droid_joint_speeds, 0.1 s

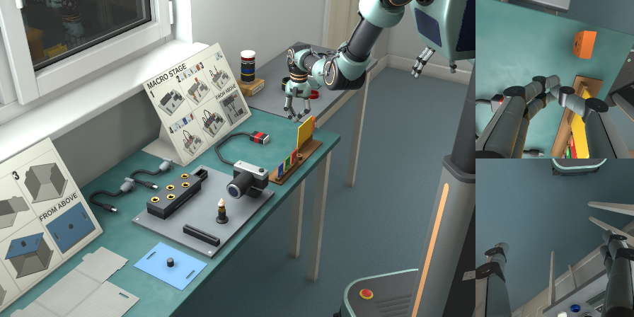R joints 13 -8 98 -8 -111 -91, 479 -196 939, 0 0 -100, 0 100 0, 126, tips 0 -75 146, 12 74 147, -12 74 147. L joints 20 6 62 6 -83 50, 518 290 795, -1 0 -100, -61 -80 1, 0, tips 0 2 143, 12 -1 144, -12 -1 145. Torso joints 841. Base. Camera -1098 890 1744, 81 -19 -55, -23 -97 0

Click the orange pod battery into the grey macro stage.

[0.00, 0.01, -0.01, 0.01, 0.00, 0.00, 0.00, 0.000, 0.000, 0.000, 0.000, 0.000, 0.000, 0.000, 0.000, 0.000, 0.17, -0.36, -0.09, -0.35, -0.09, 0.08, 1.00, 0.000, 0.170, 0.080, 0.000, -0.160, 0.060, 0.000, -0.160, 0.060, 0.000, 0.000, 0.000, 0.00]
